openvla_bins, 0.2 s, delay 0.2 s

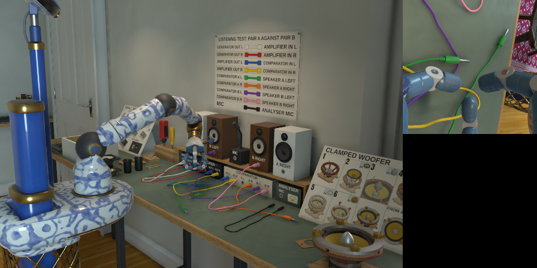R -28 153 1864, 2 87 -50, -86 -23 -45, 22, tips 0 -19 133, 16 9 132, -17 9 133. Base. Camera 642, 0 -98 -20

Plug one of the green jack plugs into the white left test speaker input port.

134 138 127 131 156 134 40 128 128 128 128 128 128 128 128 128 128 128 128
